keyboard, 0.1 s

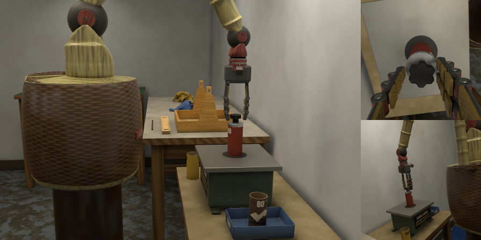R 205 249 1316, 0 100 0, -100 0 3, 51. Base. Camera 574, 0 20 98, 100 0 0

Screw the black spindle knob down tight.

> d1 q12 x19
